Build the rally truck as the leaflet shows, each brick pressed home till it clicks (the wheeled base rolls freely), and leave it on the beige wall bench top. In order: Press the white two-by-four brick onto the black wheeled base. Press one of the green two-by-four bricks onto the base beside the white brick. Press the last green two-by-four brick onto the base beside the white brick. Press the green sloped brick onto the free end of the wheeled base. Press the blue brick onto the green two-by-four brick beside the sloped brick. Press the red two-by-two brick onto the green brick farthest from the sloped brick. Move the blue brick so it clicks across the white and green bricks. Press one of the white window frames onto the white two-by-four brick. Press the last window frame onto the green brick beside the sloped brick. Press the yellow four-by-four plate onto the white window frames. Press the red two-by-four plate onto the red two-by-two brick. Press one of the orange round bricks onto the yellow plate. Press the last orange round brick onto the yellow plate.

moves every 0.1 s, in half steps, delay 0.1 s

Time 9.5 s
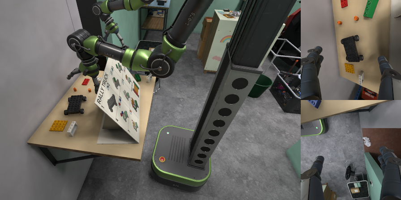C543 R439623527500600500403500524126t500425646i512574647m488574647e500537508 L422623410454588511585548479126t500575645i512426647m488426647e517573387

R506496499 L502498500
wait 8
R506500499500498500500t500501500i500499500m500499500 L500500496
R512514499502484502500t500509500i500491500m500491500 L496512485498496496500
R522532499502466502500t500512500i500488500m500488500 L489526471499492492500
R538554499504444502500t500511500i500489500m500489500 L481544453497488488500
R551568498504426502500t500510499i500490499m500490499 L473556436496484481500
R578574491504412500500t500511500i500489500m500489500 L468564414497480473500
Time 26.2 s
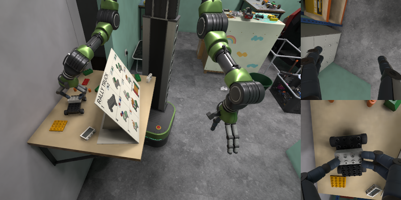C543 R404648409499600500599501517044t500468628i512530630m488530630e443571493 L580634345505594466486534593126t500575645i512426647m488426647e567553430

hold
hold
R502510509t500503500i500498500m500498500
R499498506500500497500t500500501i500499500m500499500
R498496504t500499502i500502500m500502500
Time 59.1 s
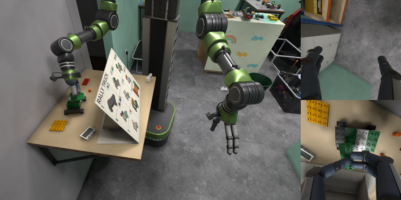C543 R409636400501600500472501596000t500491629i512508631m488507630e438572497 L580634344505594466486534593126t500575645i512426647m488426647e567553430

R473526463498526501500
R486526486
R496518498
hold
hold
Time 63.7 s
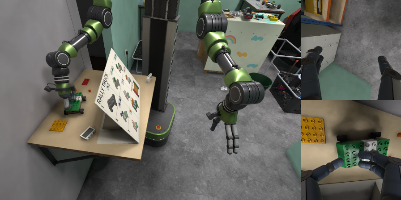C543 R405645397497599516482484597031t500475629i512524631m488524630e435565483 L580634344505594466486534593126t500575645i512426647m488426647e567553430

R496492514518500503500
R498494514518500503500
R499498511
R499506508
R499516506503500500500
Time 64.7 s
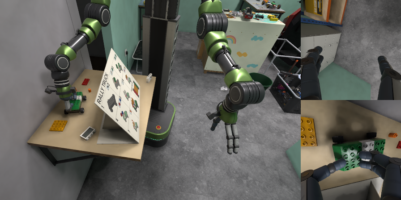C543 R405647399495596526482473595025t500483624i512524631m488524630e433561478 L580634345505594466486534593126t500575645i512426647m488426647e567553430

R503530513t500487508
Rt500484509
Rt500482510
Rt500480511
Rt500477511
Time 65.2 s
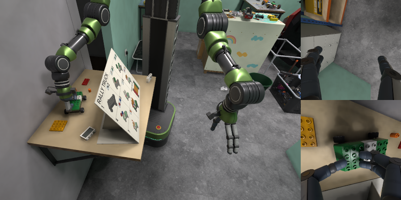C543 R405648399495596526482473595024t500484624i512524631m488524630e433560477 L580634345505594466486535593126t500575645i512426647m488426647e567553430

R503526516504500499500t500475512
Rt500474512
R501528517t500474511
Rt500474510
Rt500475510
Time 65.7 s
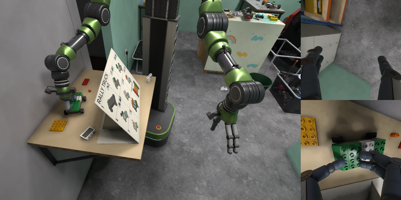C543 R405647398495597525482475595029t500478626i512524631m488524630e433560477 L580634345505594466486535593126t500575645i512426647m488426647e567553430

hold
hold
hold
R502530519
R501526517506500501500
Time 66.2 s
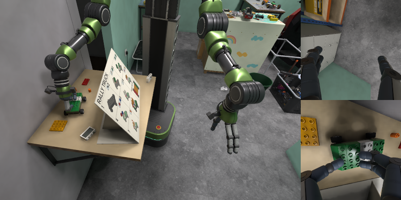C543 R405647398495597524482475595031t500476627i512524631m488524630e433561478 L580634345505594466486535593126t500575645i512426647m488426647e567553430

R500522516
R500520516t500480508
R498518514
R498516514t500484507
R499514511
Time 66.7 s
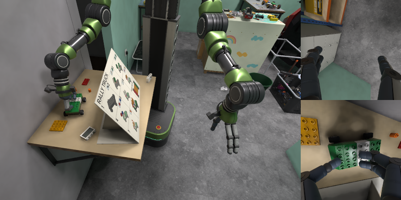C543 R405646398495597523482476595037t500470630i512524631m488524630e434562479 L580634345505594466486535593126t500575645i512426647m488426647e567553430

R499510511t500485505i500503500m500503500
R500502513t500487505
R504492517504500499500t500489504i500502500
R515484534499498498500t500493503
R533478553489496496500t500498501
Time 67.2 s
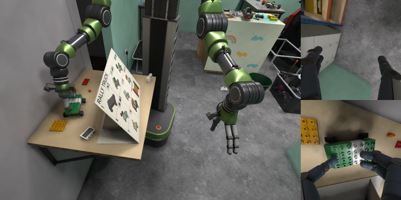C543 R405643400496597524482476595051t500459635i512527631m488527631e435564483 L580634344505594466486534593126t500575645i512426647m488426647e567553430

R550476575479492494500t500503499
R564478595475490492500t500511496
R573488613472488491500t500512495
R576498623474488490500t500510496
R576508629478488492500
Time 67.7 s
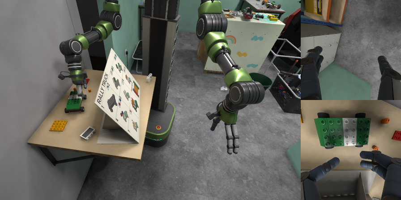C543 R419640419500600506474494596040t500470631i512527631m488527631e446577513 L580634345505594466486534593126t500575645i512426647m488426647e567553430

R573514629485486494500t500502499
R571520630492486499500
R570524631497486503500
R573524632500486503500
R573520629501484502500
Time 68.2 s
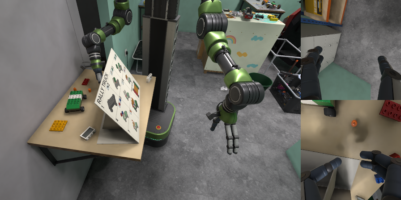C543 R433644444500600499465501594038t500472630i512527631m488527631e456578539 L580634344505594466486534593126t500575645i512426647m488426647e567553430

R576514626500482500500
R577510621499482498500
R574506610496484498500
R568506597495486497500
R556510578495488497500
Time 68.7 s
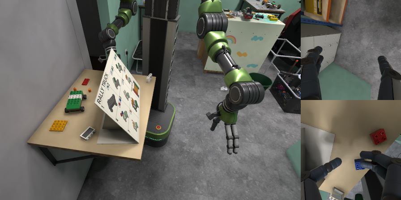C543 R451646472500600498453502588038t500472630i512527631m488527631e463569570 L580634344505594466486534593126t500575645i512426647m488426647e567553430

R545514562496490495500
R529518539
R515520521
R505516509
hold
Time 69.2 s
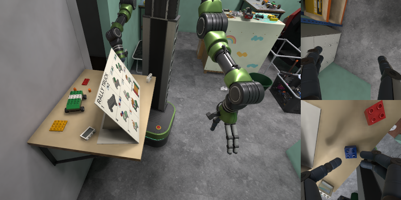C543 R457650480502600496449505586038t500472630i512527631m488527631e462565577 L580634344505594466486534593126t500575645i512426647m488426647e567553430

hold
hold
R500510500
R500518500
R500526500
R500528500
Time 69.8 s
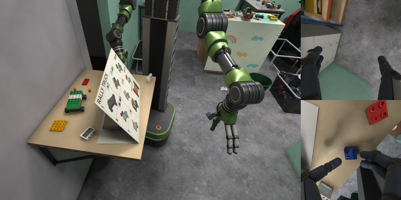C543 R457652480502600496449505586038t500472630i512527631m488527631e462566576 L580634344505594466486534593126t500575645i512426647m488426647e567553430

R500526503
R500520503
hold
hold
hold
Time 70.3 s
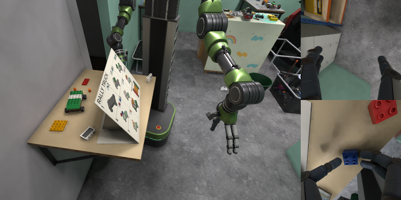C543 R457657480502600496449505586038t500472630i512527631m488527631e461567575 L580634344505594466486534593126t500575645i512426647m488426647e567553430

Rt500504500i500496500m500496500
Rt500505500i500495500m500495500
Rt500505500i500495500m500495500
Rt500505500i500495500m500495500
Rt500505500i500495500m500495500
Rt500503500i500495500m500495500
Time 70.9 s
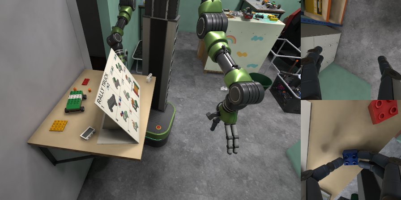C543 R457657480502600496449505586026t500478630i512521631m488521631e461567575 L580634344505594466486534593126t500575645i512426647m488426647e567553430

Rt500501499i500499499m500499499
Rt500504497i500498498m500498498
hold
Ri500497499m500498499
Rm500498500
Rt500502500
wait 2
R498500501
R498494501
R498484501499498498500
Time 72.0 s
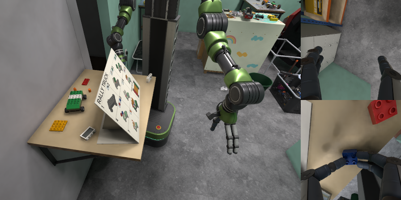C543 R457656480502600496449505586021t500481628i512519630m488519630e462567575 L580634344505594466486534593126t500575645i512426647m488426647e567553430

R497472497500494500500t500503499m500498499
R485464481501480502500i500497499m500497499
R471462461503462503500
R453468432503438507500
R438480411505418509500
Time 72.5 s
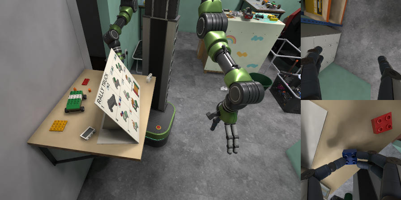C543 R453650474501600497433503574021t500481629i512519630m488519630e464570568 L580634345505594466486534593126t500575645i512426647m488426647e567553430

R428490391504400512500
R421496379504388515500
R423498372501380514500
R426500370501376514500
R435502365497374513500
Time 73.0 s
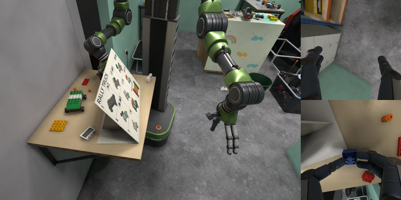C543 R437649447492600496400492500021t500481629i512519630m488519630e453579530 L580634344505594466486534593126t500575645i512426647m488426647e567553430

R442502362496374511500
R458496359495374509500
R474490359496372508500
R490482367498372504500
R501474381503372503500
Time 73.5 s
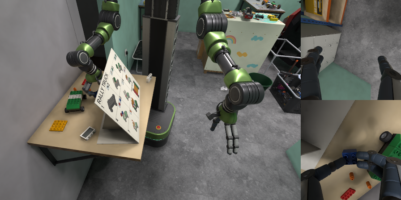C543 R428649416494599486443485419021t500481629i512519630m488519630e443570492 L580634344505594466486534593126t500575645i512426647m488426647e567553430

R506466405507372502500
R499460429508372504500
R485456456511372504500
R470456475512372506500
R455458492511372507500
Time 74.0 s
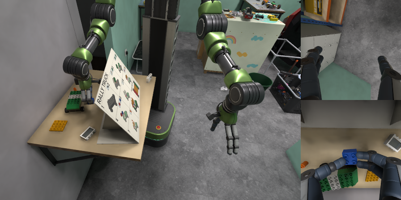C543 R427641400504600491534490406021t500481629i512519630m488519630e444558471 L580634344505594466486534593126t500575645i512426647m488426647e567553430

R444462504510372510500
R435468512507372512500
R430474518506374513500
R429482524506384513500
R433494526503396513500
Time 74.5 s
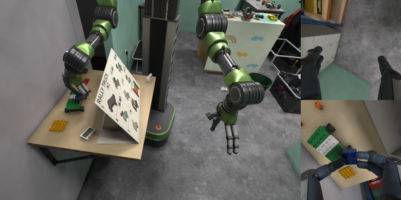C543 R413634402501600500596499472021t500481629i512519630m488519630e445566482 L580634344505594466486534593126t500575645i512426647m488426647e567553430

R445512521502416512500
R458530518499436508500t500504498i500498500
R476536512499462506500
R488532507
R495520504498494501500
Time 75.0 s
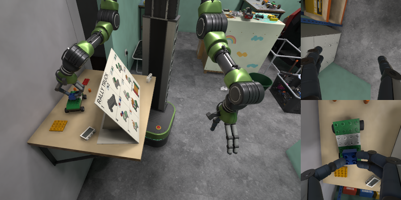C543 R405640405495600500599505517021t500481628i512519631m488519630e444570491 L580634344505594466486534593126t500575645i512426647m488426647e567553430

hold
hold
hold
hold
R500500503502502499500
R497504503505502496500
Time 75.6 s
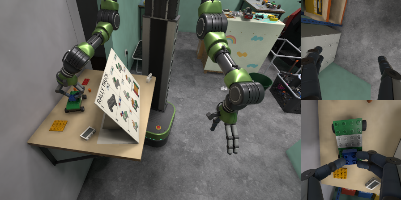C543 R405641405495600499598505517021t500481628i512519631m488519630e444571492 L580634344505594466486534593126t500575645i512426647m488426647e567553430

R497506503
R498506501
R500506503
R500506503
R501508504
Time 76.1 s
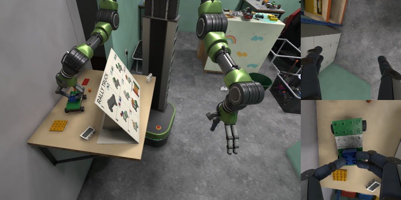C543 R404642405496600501599503516021t500481628i512519631m488519630e443570490 L580634344505594466486534593126t500575645i512426647m488426647e567553430

R501510504
R501514507
R501518507500500497500
R502522509
R502522509
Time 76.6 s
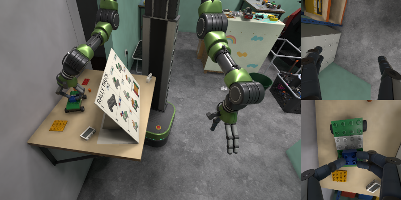C543 R404644405497600501599503516021t500481628i512519630m488519630e443570490 L580634344505594466486534593126t500575645i512426647m488426647e567553430

R502520509502500499500
R502520509t500504500i500497500
hold
hold
R502520509
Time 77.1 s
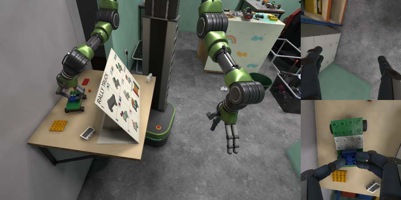C543 R404644405496600501599503517021t500480627i512519630m488519629e443569489 L580634345505594466486534593126t500575645i512426647m488426647e567553430

hold
hold
hold
hold
R502518509
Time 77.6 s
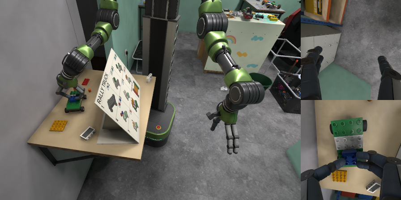C543 R404644405496600501599504516021t500480628i512519630m488519629e443569490 L580634344505594466486534593126t500575645i512426647m488426647e567553430

R501508507t500502500i500499500m500499500
R501498504t500499500i500500501m500500501
R500496503t500498500i500502500m500502500
R500494503t500499500i500501500m500501500
R502484509500498500500t500498500i500502500m500502500
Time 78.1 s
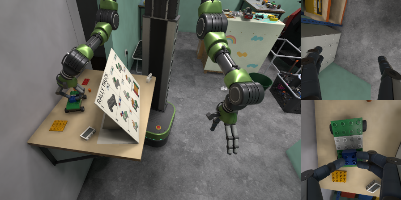C543 R405644405497600501599503516023t500479628i512519630m488520630e443570490 L580634344505594466486534593126t500575645i512426647m488426647e567553430

R502472519500496500500t500494501i500507500m500506500
R510472544499490498500
R517478569499482498500t500495501m500505500
R525494601499474498500t500497501m500503501
R531502621500468497500
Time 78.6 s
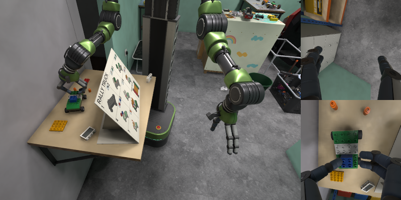C543 R407639415498600501597502526036t500473629i512526630m488526630e446575503 L580634344505594466486534593126t500575645i512426647m488426647e567553430

R538514639499464496500
R542518648498460494500
R549522650498458494500
R557522650497458497500
R561520649497460500500
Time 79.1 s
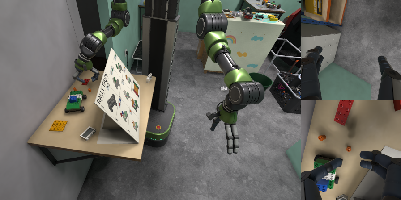C543 R417643446501600499585500553037t500472629i512527630m488527631e456578539 L580634344505594466486534593126t500575645i512426647m488426647e567553430

R562516648497462503500
R559514637497464505500
R554514624497466505500
R543516604497470505500
R534520583498478504500
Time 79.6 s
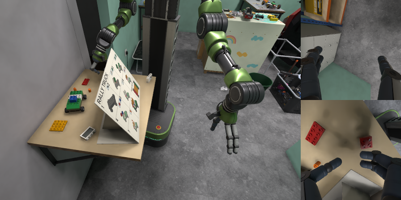C543 R429646474498600497568504574037t500472629i512527630m488527631e463569570 L580634344505594466486534593126t500575645i512426647m488426647e567553430

R521524555498486501500
R511524530
R504518512
hold
hold
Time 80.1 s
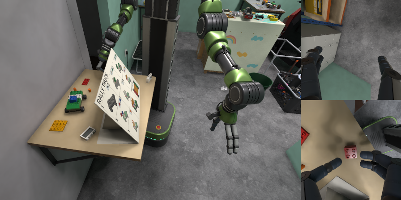C543 R432650481497600496563505578037t500472629i512527630m488527631e465566576 L580634344505594466486534593126t500575645i512426647m488426647e567553430

hold
hold
R498508501500498500500
R497518503
R497524503
R498526501
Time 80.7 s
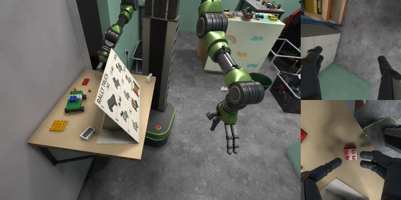C543 R432653481497600496562505578037t500472629i512527630m488527631e465566575 L580634344505594466486534593126t500575645i512426647m488426647e567553430

R498524501
R498520501
hold
hold
hold
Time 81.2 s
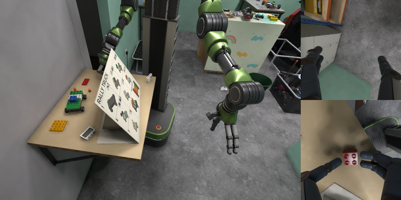C543 R432657481497600496562505578037t500472629i512527630m488527631e465567574 L580634344505594466486534593126t500575645i512426647m488426647e567553430

Rt500504500i500496500m500496500
Rt500505500i500495500m500495500
Rm500495500
Rt500505500i500495500m500495500
Rt500505500i500496500m500495500
Ri500495500m500495500
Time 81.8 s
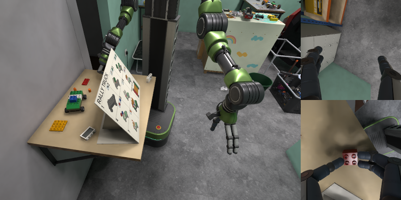C543 R432657481497600496562505578024t500479629i512521630m488520631e465567574 L580634344505594466486534593126t500575645i512426647m488426647e567553430

Rt500501500i500499500m500499500
Rt500502498i500498499m500498498
hold
Rt500504499i500497499m500496499
Rm500497499
hold
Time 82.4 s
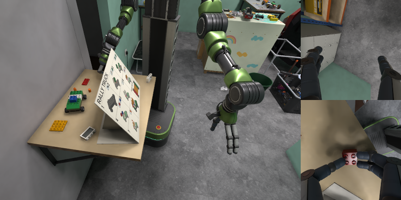C543 R432656481497600496562505578022t500481628i512520630m488519630e465567574 L580634344505594466486534593126t500575645i512426647m488426647e567553430

Rt500502499
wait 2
R500498503
R498494501
R500484500
R496474495500502500500t500503499m500497499
R488468476502508499500
R476468455503516497500
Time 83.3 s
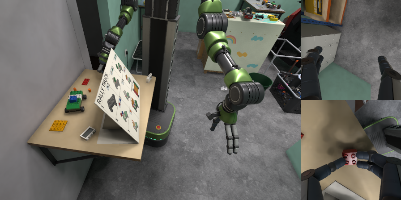C543 R432654481497600496563505578021t500481629i512519630m488519630e465567574 L580634344505594466486534593126t500575645i512426647m488426647e567553430

R464470426503524497500
R453472407505530496500
R444468389503536495500
R440460378502540496500
R440452374502542499500
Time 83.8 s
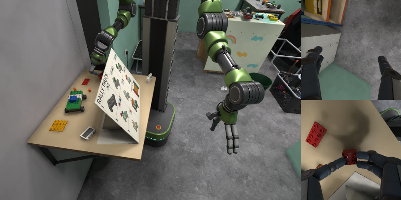C543 R423647462500600499577501563021t500481629i512519630m488519630e460576552 L580634344505594466486534593126t500575645i512426647m488426647e567553430

R438450372500544500500
R440452371500544503500
R441458373498542504500
R446472379499538506500
R452484390498534507500
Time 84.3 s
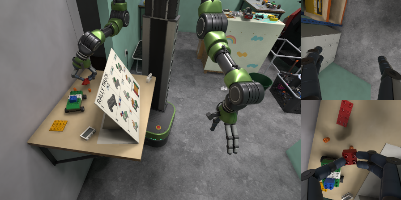C543 R410638434499600499593501536021t500481629i512519630m488519630e450578521 L580634344505594466486534593126t500575645i512426647m488426647e567553430

R462498408497528505500
R471510429497522505500
R482518458498514504500
R492522483t500504498
R497516497
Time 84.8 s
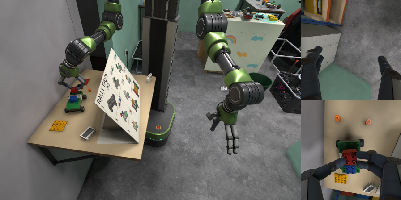C543 R403639417495600499598505518021t500481629i512519630m488519630e446575504 L580634344505594466486534593126t500575645i512426647m488426647e567553430

R500508503
hold
hold
R500488503
R499476506
